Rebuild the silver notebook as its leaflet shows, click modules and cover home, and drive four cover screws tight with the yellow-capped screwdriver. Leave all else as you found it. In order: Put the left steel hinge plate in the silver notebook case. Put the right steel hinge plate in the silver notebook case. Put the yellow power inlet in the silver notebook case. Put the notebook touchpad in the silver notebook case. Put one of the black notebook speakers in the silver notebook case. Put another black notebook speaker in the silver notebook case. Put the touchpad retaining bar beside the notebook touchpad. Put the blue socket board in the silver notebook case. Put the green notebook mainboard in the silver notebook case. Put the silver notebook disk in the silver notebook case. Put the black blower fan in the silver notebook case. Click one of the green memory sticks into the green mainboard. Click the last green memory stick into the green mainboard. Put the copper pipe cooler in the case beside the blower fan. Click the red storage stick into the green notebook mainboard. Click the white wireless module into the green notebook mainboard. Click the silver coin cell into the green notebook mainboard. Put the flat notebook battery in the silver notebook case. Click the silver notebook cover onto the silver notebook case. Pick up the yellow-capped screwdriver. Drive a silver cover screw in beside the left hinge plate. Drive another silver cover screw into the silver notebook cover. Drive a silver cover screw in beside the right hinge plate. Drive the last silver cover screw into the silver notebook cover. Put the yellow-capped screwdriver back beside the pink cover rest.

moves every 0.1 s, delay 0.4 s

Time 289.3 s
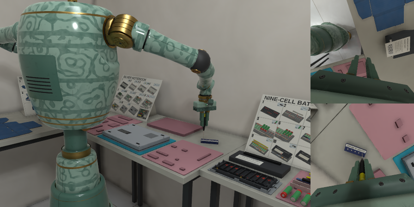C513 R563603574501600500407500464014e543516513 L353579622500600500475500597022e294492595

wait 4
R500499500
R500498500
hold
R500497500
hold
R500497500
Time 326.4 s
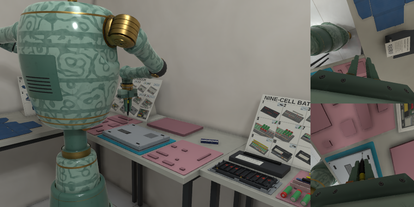C513 R459596621500600500571500570014e502527564 L353579622500600500475500597022e294492595

hold
hold
hold
hold
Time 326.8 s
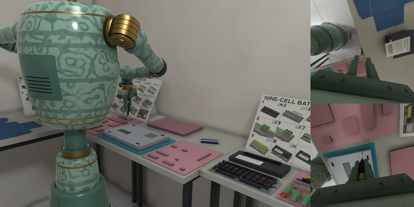C513 R459596620500600500570500571014e502526564 L353579622500600500475500597022e294492595

hold
R499503500
R498507499
R499508499
R500506499
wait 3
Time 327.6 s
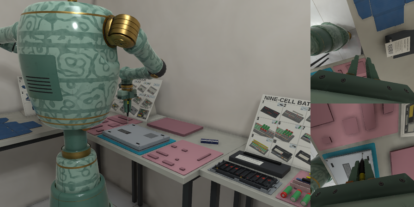C513 R459598620500600500570500571014e501527564 L353579622500600500475500597022e294492595

hold
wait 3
R501501500
R501498501
hold
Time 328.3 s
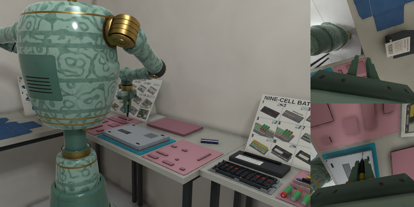C513 R459598620500600500570500571014e501528564 L353579622500600500475500597022e294492595

R501499500
hold
R500500500
hold
R500501500
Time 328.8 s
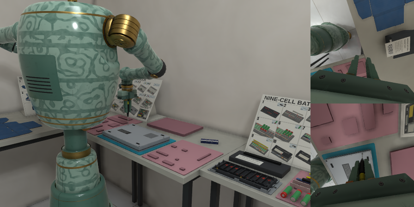C513 R459598621500600500570500571014e502527564 L353579622500600500475500597022e294492595

hold
hold
hold
R500501500
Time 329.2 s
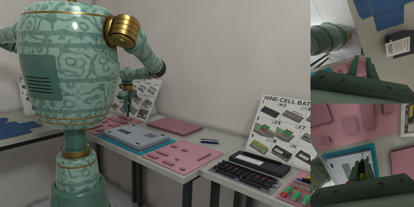C513 R459598621500600500570500571014e501527564 L353579622500600500475500597022e294492595

hold
hold
hold
hold
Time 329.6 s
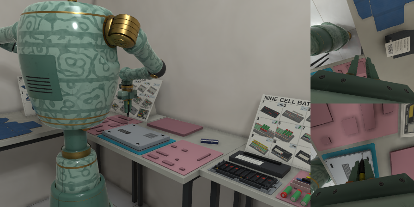C513 R459598621500600500570500571014e501527564 L353579622500600500475500597022e294492595

hold
hold
hold
R500499499
R500498499
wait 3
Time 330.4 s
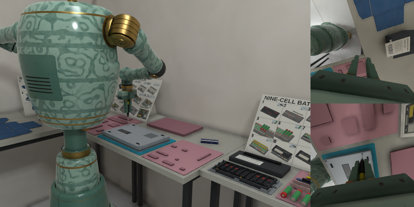C513 R459598621500600500570500571014e501527564 L353579622500600500475500597022e294492595

R500500500
R500501500
hold
hold
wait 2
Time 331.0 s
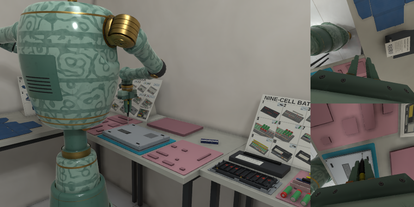C513 R459598621500600500570500571014e501527564 L353579622500600500475500597022e294492595

R500501500
hold
hold
hold
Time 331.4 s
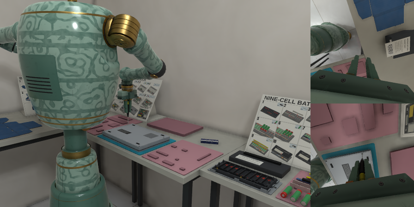C513 R459598621500600500570500571014e501527564 L353579622500600500475500597022e294492595

hold
hold
hold
hold
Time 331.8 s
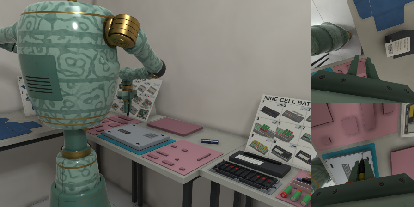C513 R459598621500600500570500571014e501527564 L353579622500600500475500597022e294492595

R500499499
R500498499
hold
hold
R499500500
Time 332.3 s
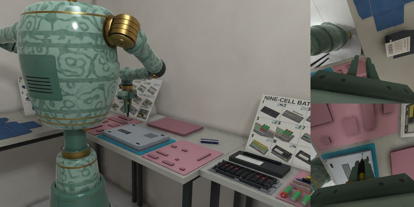C513 R459598621500600500570500571014e501527564 L353579622500600500475500597022e294492595

hold
R500500499
R501500499
hold
R500501500
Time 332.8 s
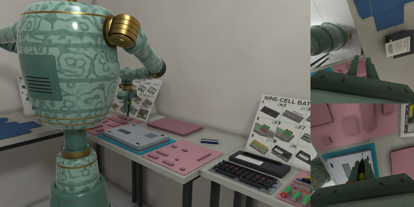C513 R459598621500600500570500571014e501527564 L353579622500600500475500597022e294492595

hold
hold
hold
hold
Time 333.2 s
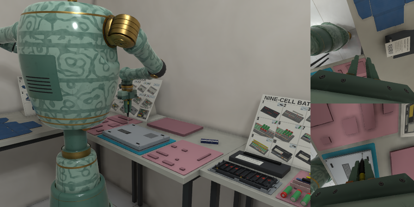C513 R459598621500600500570500571014e501527564 L353579622500600500475500597022e294492595

hold
hold
hold
hold
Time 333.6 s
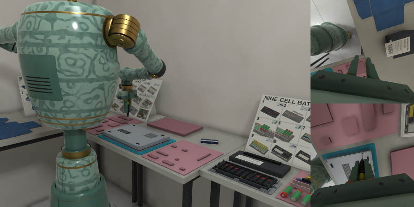C513 R459598621500600500570500571014e501527564 L353579622500600500475500597022e294492595

R500499500
R500498500
hold
hold
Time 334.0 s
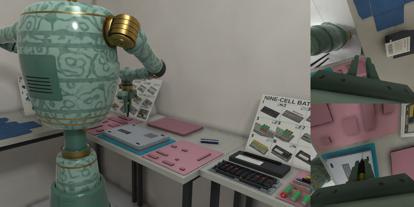C513 R459598621500600500570500571014e501527564 L353579622500600500475500597022e294492595

R500500500
hold
hold
R500500499
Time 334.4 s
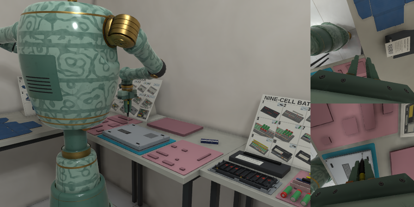C513 R459598621500600500570500571014e501527564 L353579622500600500475500597022e294492595

hold
R500501499
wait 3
R500500500501524500500
R500500500501549501500
R501499500500560501500
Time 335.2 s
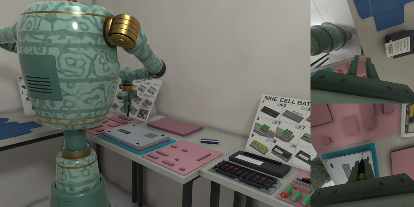C513 R459598621500600500570500571014e501528564 L353579622500600500475500597022e294492595

R501499500500560500500e501497502
R500500500500560500500
R500500499500560500500
R500499499500561500500
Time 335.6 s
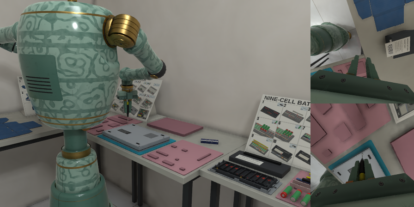C513 R459598621499600500597501523014e502528563 L353579622500600500475500597022e294492595

R500499499500561500500
R500500499500561500500
R500500499500561500500
R499500499501561500500
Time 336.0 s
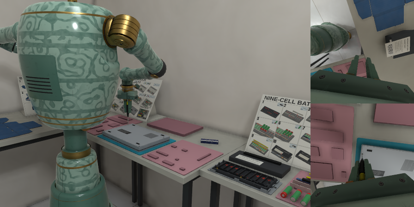C513 R459598621500600500572500431014e502527564 L353579622500600500475500597022e294492595

R499499499501561500500e501497501
R500499499500560500500
R501499500500561500500
R500500500501561501500
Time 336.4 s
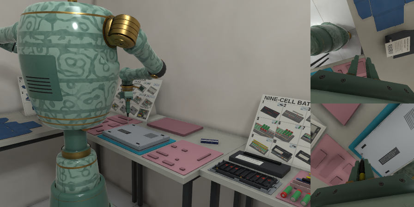C513 R459598621500600500502500400014e502528564 L353579622500600500475500597022e294492595

R500500500501560501500
R500499499500561501500
R500499499500561501500
R500500500500561500500
